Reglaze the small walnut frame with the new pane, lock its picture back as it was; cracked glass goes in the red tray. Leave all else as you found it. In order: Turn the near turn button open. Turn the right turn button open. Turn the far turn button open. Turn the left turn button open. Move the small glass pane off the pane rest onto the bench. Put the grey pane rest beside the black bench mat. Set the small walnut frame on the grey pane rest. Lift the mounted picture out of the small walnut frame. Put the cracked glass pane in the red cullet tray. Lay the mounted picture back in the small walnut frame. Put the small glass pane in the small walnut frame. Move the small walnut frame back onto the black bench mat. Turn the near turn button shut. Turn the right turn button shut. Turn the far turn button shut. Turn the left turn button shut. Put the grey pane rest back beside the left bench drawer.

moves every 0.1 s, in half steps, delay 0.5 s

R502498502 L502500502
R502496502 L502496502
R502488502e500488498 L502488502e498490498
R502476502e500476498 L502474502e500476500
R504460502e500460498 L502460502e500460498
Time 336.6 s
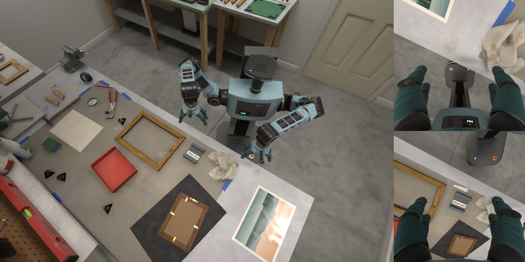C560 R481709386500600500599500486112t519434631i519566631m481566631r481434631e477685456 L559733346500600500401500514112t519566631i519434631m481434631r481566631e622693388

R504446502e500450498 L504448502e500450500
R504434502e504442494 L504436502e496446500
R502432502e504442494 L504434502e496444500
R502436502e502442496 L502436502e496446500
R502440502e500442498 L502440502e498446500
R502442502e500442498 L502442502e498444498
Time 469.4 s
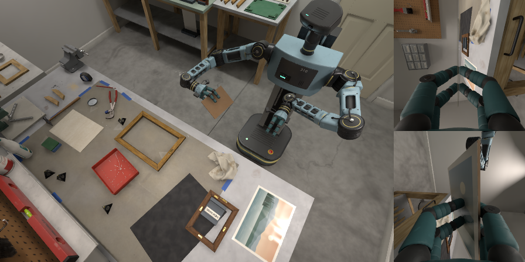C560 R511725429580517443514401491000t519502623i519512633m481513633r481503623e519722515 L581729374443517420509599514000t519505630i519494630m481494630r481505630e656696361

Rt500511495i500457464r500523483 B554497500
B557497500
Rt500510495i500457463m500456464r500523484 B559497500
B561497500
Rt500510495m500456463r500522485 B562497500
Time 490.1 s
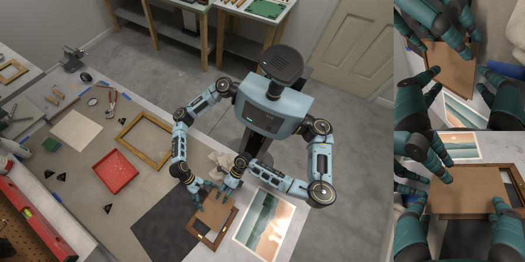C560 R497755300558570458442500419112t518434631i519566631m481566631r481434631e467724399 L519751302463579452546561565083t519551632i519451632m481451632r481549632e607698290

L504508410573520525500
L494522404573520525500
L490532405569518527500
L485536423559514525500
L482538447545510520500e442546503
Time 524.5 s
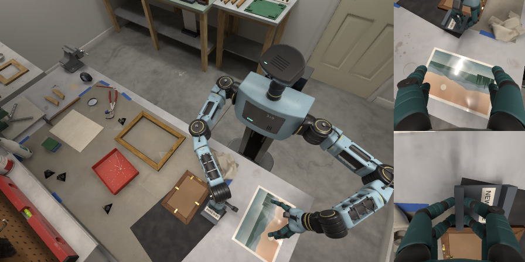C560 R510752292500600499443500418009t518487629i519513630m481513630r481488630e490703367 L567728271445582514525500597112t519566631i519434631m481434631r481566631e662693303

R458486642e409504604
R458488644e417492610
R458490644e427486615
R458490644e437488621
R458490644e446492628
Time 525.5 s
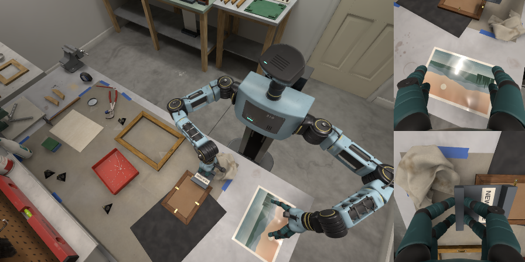C560 R497741336500600498444498417009t518487629i519513630m481513630r481488630e459702402 L568728272446583514525500597112t519566631i519434631m481434631r481566631e662693303

R474492599
R481494567
R488498540 L500500500
hold
hold
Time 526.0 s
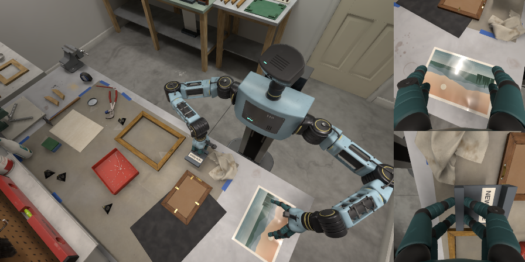C560 R488739364500600498443499418009t518488629i519513630m481513630r481488630e455700432 L568728272446583514525500597112t519566631i519434631m481434631r481566631e662694303

hold
hold
R500514504
R500534506500498500500
R498560506
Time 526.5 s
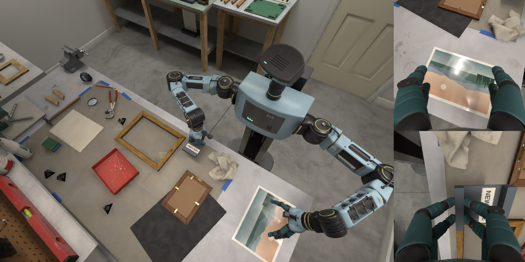C560 R486739372500600500444500417009t518488629i519513630m481513630r481488630e457698442 L567728271446583514525500597112t519566631i519434631m481434631r481566631e662694303

R498580506500496500500
R498584506
R500578506
R500564504
R500550502t500523487m500462472r500538472
R502534502
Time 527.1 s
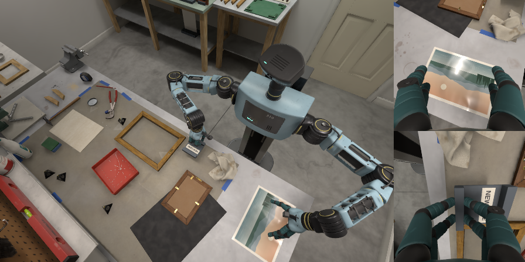C560 R485745373500600500444500417009t518488629i519513630m481513630r481488630e457700443 L567728272446583514525500597112t519566631i519434631m481434631r481566631e662694303

R502522502t500518491i500470482m500469481r500530481
Rt500506497i500489495m500489495r500511495
Rt500499500i500501500m500501500r500499500
Rt500497500i500503500m500503500r500497500
Rt500496500i500505500m500505500r500496500
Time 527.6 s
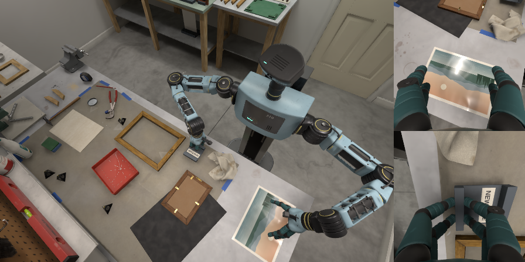C560 R485759373500600501445501416009t518487629i519513630m481513630r481488630e458703444 L567728272446583514525501597112t519566631i519434631m481434631r481566631e662694303

Rt500484501i500516500m500516500r500484500
Rt500486502i500515501
Rm500510500
Ri500504500r500496500
hold
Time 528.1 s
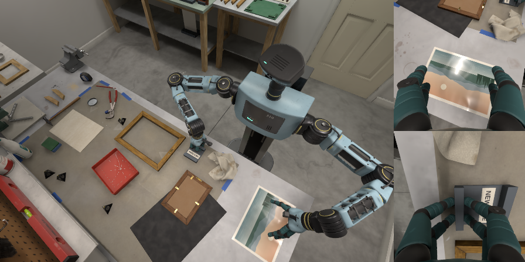C560 R485761373500600500445500416015t518484629i519516630m481516630r481484630e458703444 L567728272446583514525500597112t519566631i519434631m481434631r481566631e662694303

hold
hold
hold
hold
R500498502
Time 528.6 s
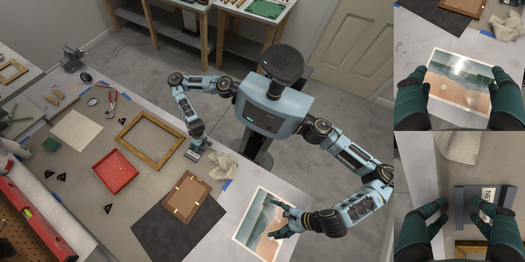C560 R485761373500600500445500416044t518470631i519530631m481530631r481470631e458703444 L567728272446583514525500597112t519566631i519434631m481434631r481566631e662694303

R500488502
R500476502
R500454500
R498436498
R488414491e495476488
R479400485e493472480
R467388477
R463386470
R467402473
R475426479
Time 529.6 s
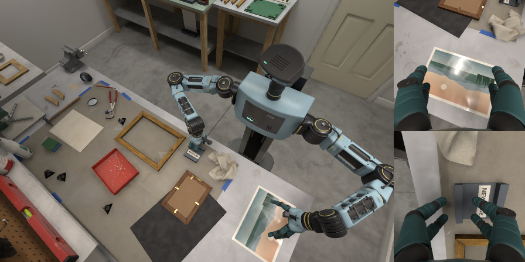C560 R485753373500600500445500416044t518470631i519530631m481530631r481470631e458701444 L567728272446583514525500597112t519566631i519434631m481434631r481566631e662694303

R483454487
R490474494
hold
hold
hold
